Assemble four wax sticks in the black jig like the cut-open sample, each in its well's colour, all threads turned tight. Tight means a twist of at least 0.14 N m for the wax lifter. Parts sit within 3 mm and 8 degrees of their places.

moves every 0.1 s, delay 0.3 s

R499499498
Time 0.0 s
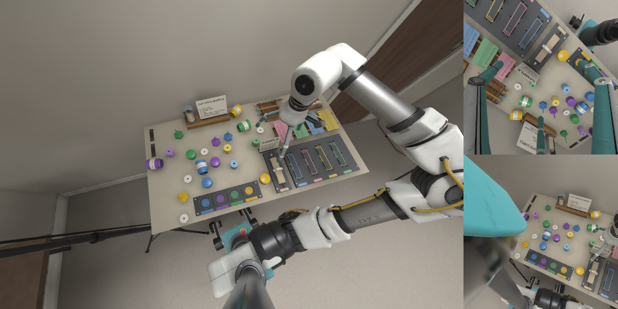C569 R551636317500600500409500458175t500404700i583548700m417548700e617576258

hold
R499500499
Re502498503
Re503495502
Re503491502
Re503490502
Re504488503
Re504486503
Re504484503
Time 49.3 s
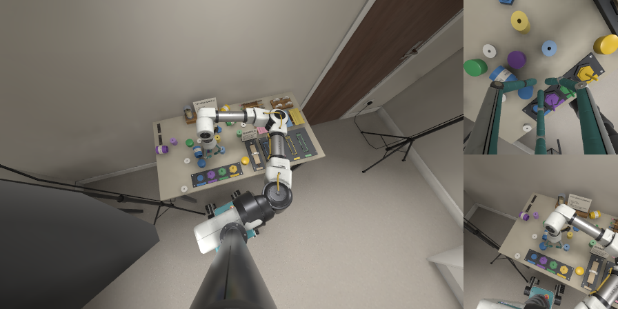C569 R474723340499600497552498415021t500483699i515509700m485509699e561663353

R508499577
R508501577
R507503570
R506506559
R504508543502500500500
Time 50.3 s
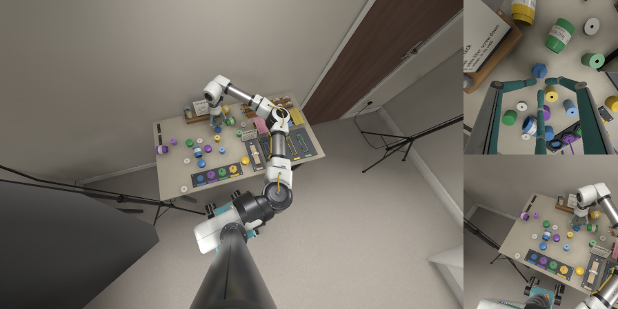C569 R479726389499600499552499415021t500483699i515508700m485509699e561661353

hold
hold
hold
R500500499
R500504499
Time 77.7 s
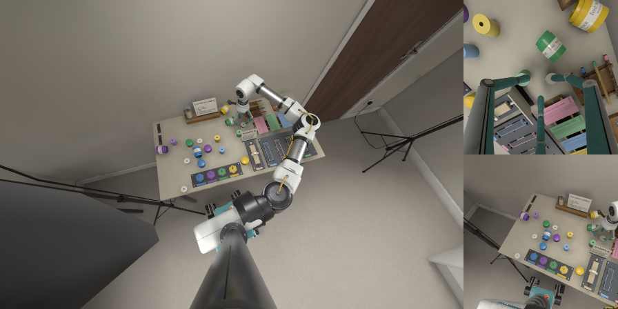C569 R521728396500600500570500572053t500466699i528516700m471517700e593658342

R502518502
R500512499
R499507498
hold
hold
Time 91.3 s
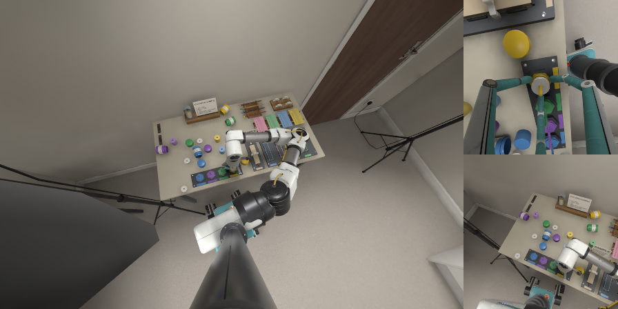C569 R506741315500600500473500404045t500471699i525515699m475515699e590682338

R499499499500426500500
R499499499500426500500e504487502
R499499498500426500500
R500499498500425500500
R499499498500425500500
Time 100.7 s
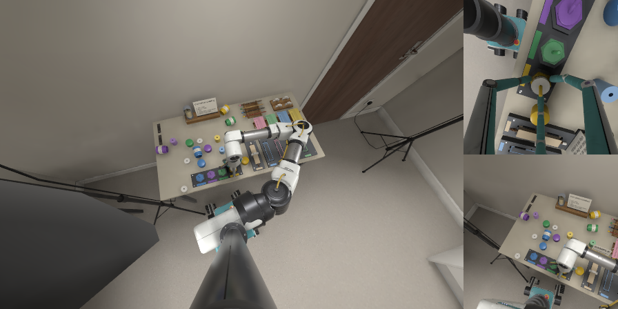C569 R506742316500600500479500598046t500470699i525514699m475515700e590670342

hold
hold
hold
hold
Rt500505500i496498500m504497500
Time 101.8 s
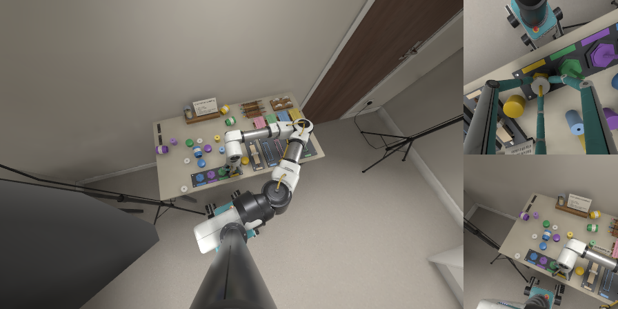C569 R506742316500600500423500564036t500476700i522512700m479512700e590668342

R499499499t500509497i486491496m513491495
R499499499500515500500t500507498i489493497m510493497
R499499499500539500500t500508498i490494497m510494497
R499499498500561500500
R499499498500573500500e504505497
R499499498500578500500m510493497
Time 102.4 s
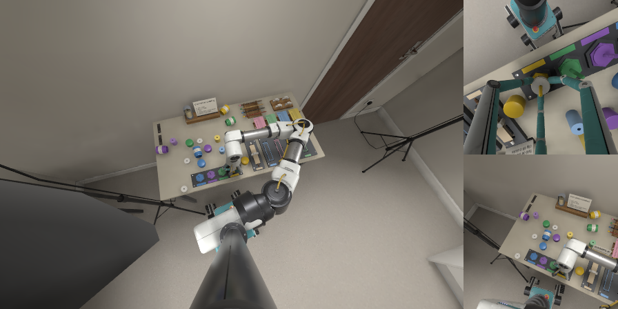C569 R506742316499600500429500570034t500477699i521512699m480512699e591669342

R499499499500579500500t500509498i489494497
R499499499500580500500
R499499499500580500500t500509497m511492496
R500500499500580500500
R499499499500580500500i488493496e505506495
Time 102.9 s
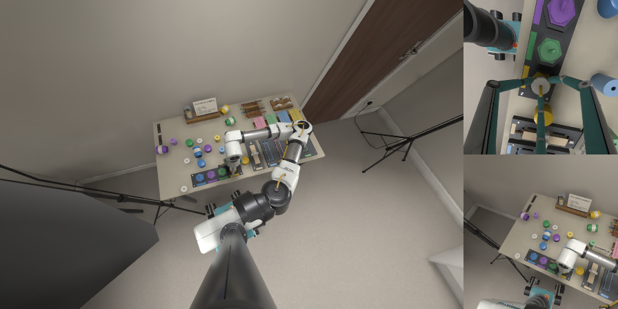C569 R506742315500600500522500598034t500477699i521512699m480512699e590672341

R499499498500580500500m512491496
R499499498500580500500t500510498i487493496
R499500499500580500500
R499500499500580499500
R499500499500580499500t500511497i486492496m513490496
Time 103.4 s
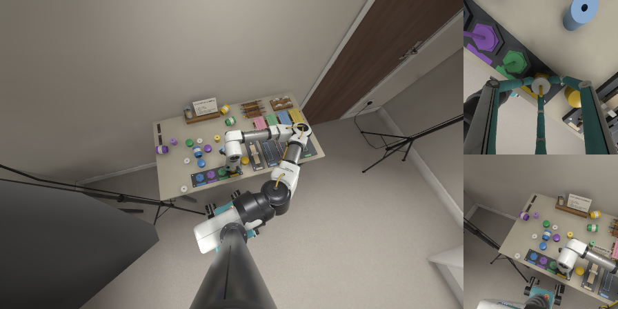C569 R506743315500600500597500523033t500477699i521512699m480512699e591676340

R499499499500580499500e503507496
R500499499501580500500m513490495
R500499499501580500500
R500500498501580500500
R499499499500580500500
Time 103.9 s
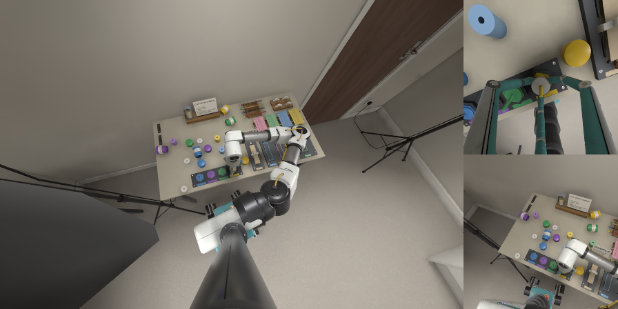C569 R506743315500600499563499422033t500477699i521512699m480512699e591680339

R499499499500575500500
R499499499500567500500e504506495
R500499499500549499500
R500499499500529499500
hold
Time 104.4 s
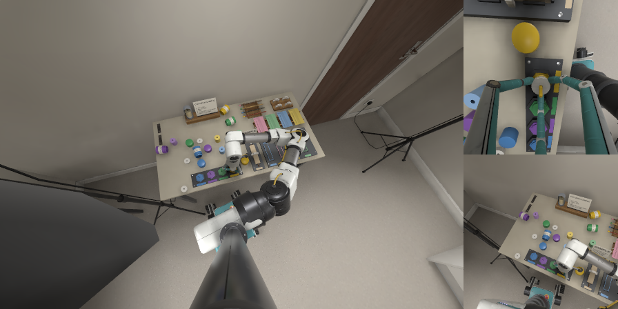C569 R506743316500600500460500408033t500477699i521512699m480512699e591684337

R500499499500505500500
hold
hold
Rt500507498i490494497m509492497
Rt500502499i497498499m503498499
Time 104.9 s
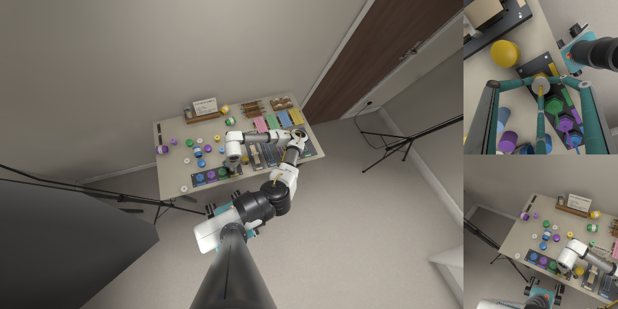C569 R506743316500600500432500427033t500477699i521512699m480512699e591685337

Rt500499500i501500500m499500500
Rt500499500i501501500m499501500
R499499498t500498500i502501500m499501500
Rt500497500i502501500m498501500
Rt500497500i503501500m497501500
Ri501501500
R499499499500494500500t500498500i501501500
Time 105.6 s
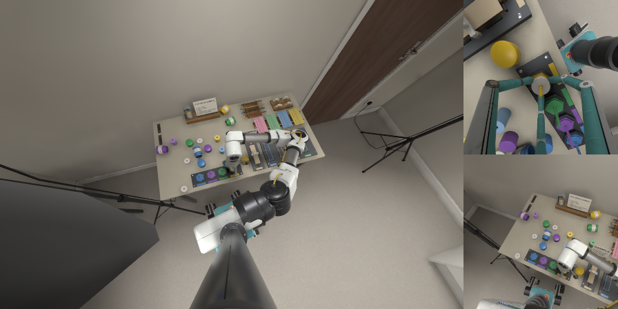C569 R506743316500600500431500427038t500475699i522513699m478514699e591685337

R499499499500473500500m499500500
R499499499500450500500
R500499499500434500500i501500500
R500499498500427500500
R500499499500424500500
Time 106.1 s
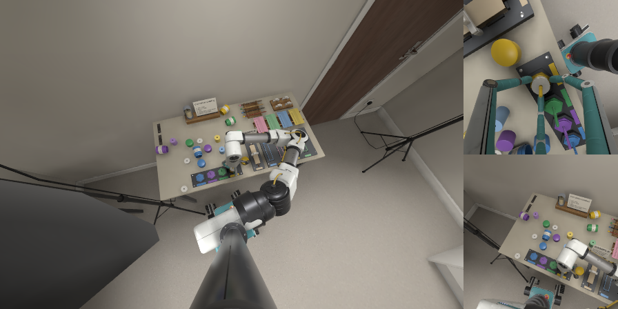C569 R506743316500600500443500418044t500471699i525515699m475514699e590684337

R500499498500423500500e505485503
R499499499500422500500
R499499499500422500500
R499499499500422500500
R499499499500423501500
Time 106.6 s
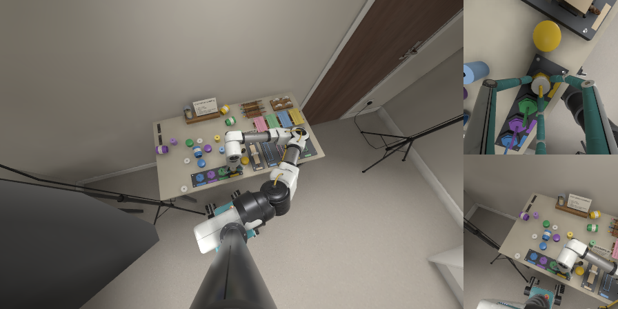C569 R506743316500600500541500409045t500471699i526515699m475514699e590680339

R500499498500423501500
R500499498500422500500
R499499498500422500500e504487502
R499499498500422500500
R499499499500423500500
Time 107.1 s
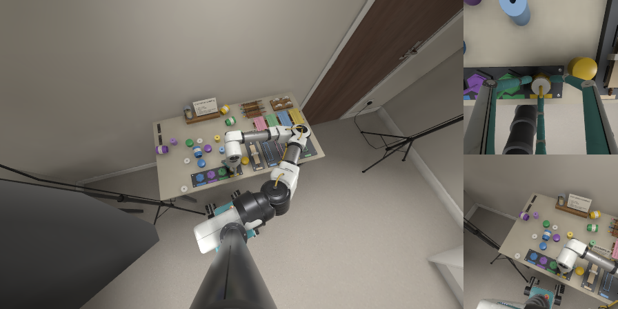C569 R506743316500600500600500494045t500471699i526515699m475514699e591676340

R500499499500423500500
R500499499500422500500
R500499499500422500500
R499499499500422500500
R499499498500423500500e503489501
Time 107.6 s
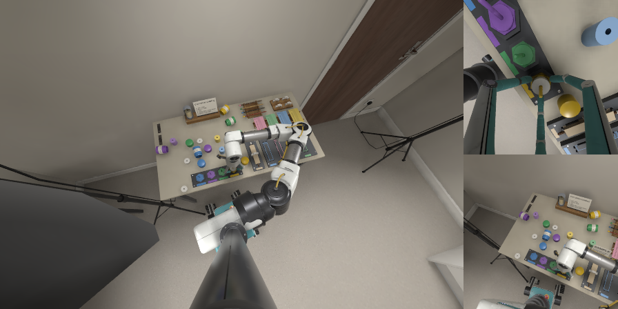C569 R506743316500600500561500579045t500471699i526515699m475514699e590673341

R499499499500423500500
R499499499500428500500
R500499499500449500500
R500499498500471500500
hold
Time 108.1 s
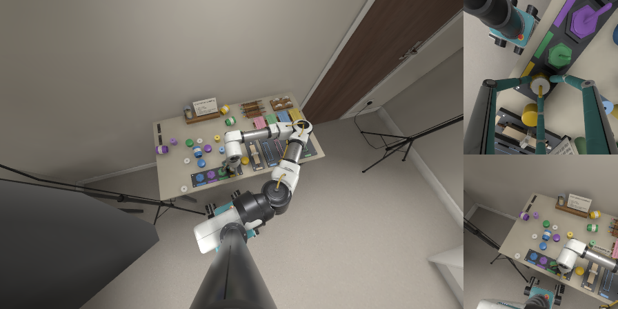C569 R506743316500600500449500586045t500471699i526515699m475514699e590669342

hold
hold
hold
hold
Rt500504500i496498500m504498500
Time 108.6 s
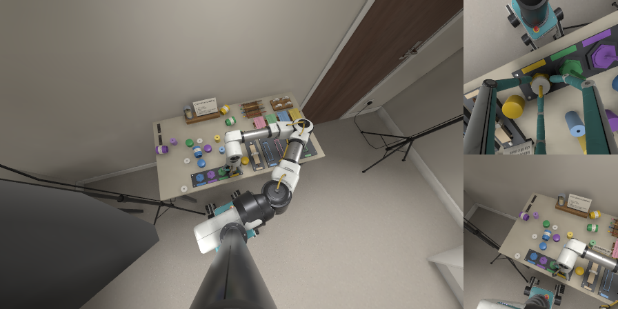C569 R506743315500600500422500563045t500471699i526515699m475514699e590668342

hold
Ri496498500m504498500
Rt500504500i496498500m504498500
Ri500500501m504498500
Rt500499500i499499500m501499500
Rt500503499i493496498m506496498
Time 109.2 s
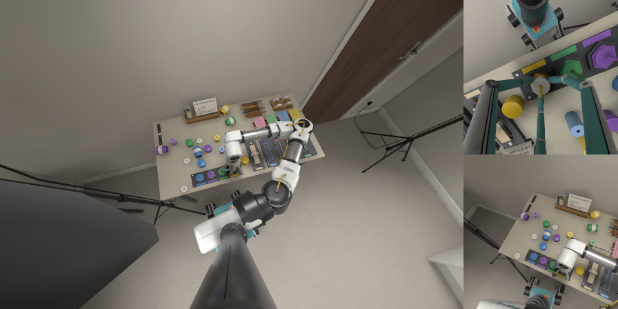C569 R506743315500600500422500563036t500476699i522513700m479512700e590668342

R499499499t500508498i487492496m512493496
R499499499500516500500t500508498i489494497m510494497
R499499499500540500500
R500499498500561500500m510494497
R500499498500573500500i490495497m510493497e504505496
R499499498500578500500t500508498
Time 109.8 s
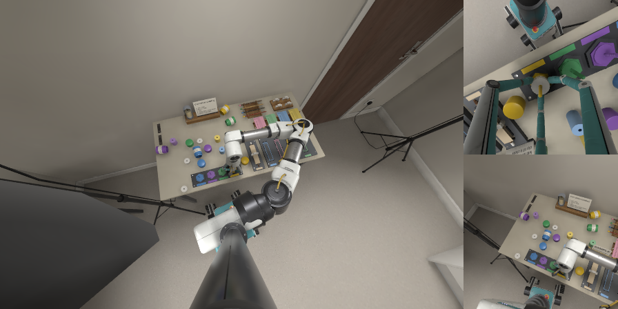C569 R506743316500600500428500569034t500476699i521512699m481512699e590668342

R499500498500579500500i489494496m510492496
R499500498500580500500
R499499499500580500500i488494496
R499499499500580500500t500509497m511491496
R499499499500580500500i487493496m512490496e504506495
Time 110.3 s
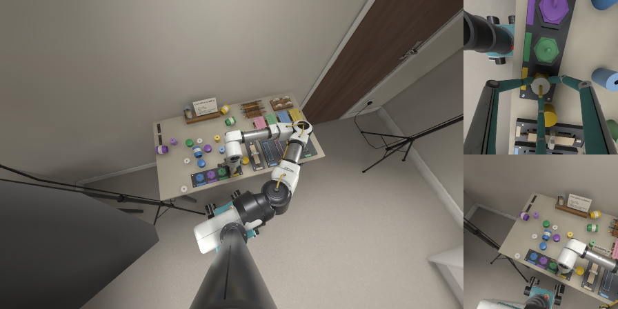C569 R506743315500600500521500598034t500477699i521512699m481512699e591671342

R499500499500580500500t500510497m513491496
R499499499500580500500i487492496m513490496
R499500498500580500500
R499499499500580499500i486492496
R499499499500580499500
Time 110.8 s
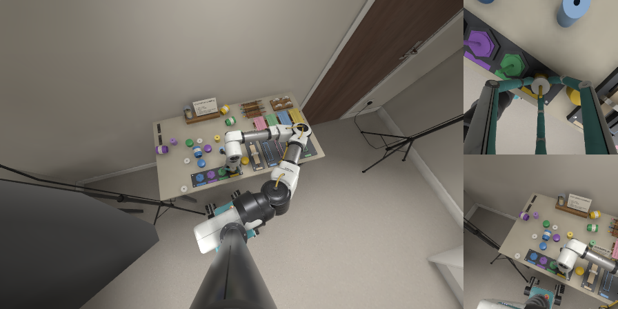C569 R506743316500600500597500524033t500477698i520512699m480512699e591675340

R499499499500579500500e504508494
R499500499501573500500
R499500499501564500500
R499499499500552500500
R499499499500540500500
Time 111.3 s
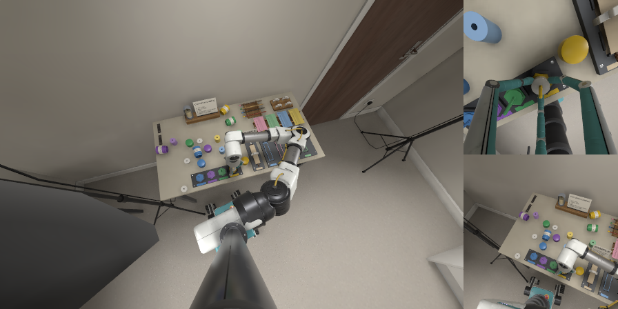C569 R506743315500600500565500424033t500477698i520512699m480512699e591680339

R500499499500532500500
R500499499500528499500
R499499499500527499500e504499499
R499499499500527500500
R500499499500527500500
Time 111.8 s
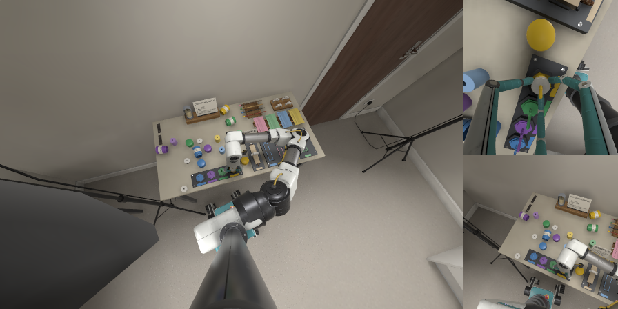C569 R506744315500600500505500400033t500477698i520512699m481512699e591682338

R500499499501526500500
R500499499501526500500i485494496m512488496
R500499499500526500500
R500499499500523500500m510487496
R500499499500518499500i484496495m510486495
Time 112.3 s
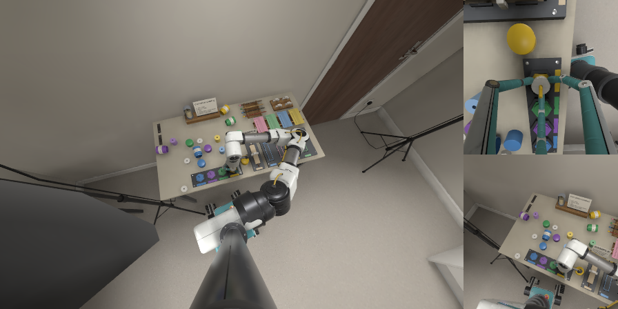C569 R506744316500600500465500406033t500477698i522510699m482513699e591684337

R500499499500513499500
R500499499500499500500i483498496m509484495
hold
hold
hold
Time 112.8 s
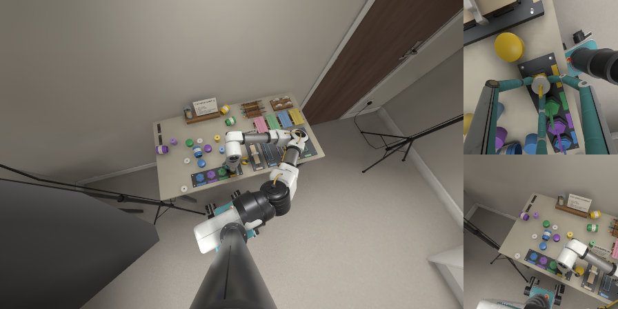C569 R506744316500600500445500417033t500477698i522510699m483514699e591685337

R499499499m509484495
Rt500509498i487497497m509489496
Rt500504500i495499499m503494499
Rt500499500i501500500m499500500
Ri501500500m499500500
Rt500498500i501501500m498501500
Rt500498500i501501500m498501500
Rt500496500i504503500m495502500
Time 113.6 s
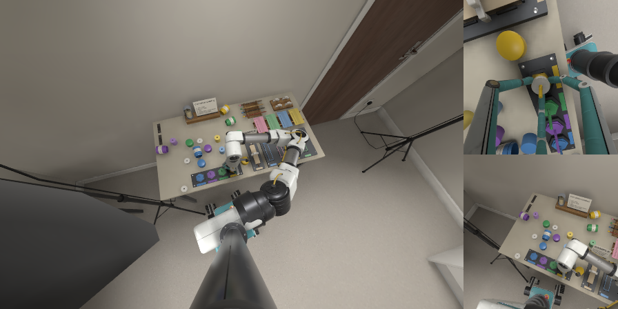C569 R506744316500600500449499414036t500475699i522512699m481514699e591685337

Rt500493500i506504500m492503500
Rm493502500
Rt500496501
hold
R500493498500496500500m499499500
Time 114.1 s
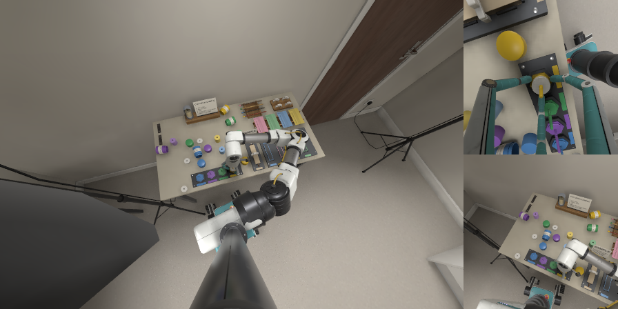C569 R506744316500600500449499414049t500469699i527516700m474517700e591685337

R500484498500491500500
R498471499500480500500
R496459501501468500500e495475513
R486454510501454500500e486466520
R474456521500444500500e478459524
R460468533500437500500e469465524
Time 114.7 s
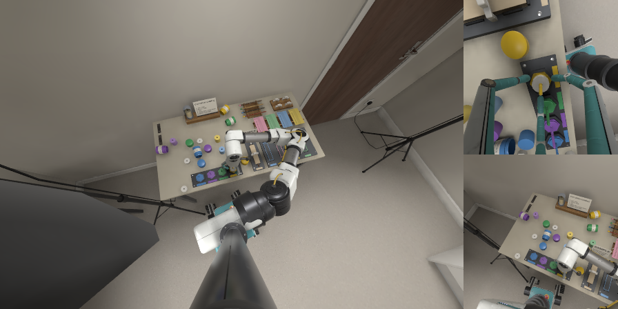C569 R506740316500600499457499410054t500467700i529517700m471516700e590683338

R451481542500435500500e463476521
R446492547500433500500
R444499549501433500500
R443503549501433501500
R443505549501432501500
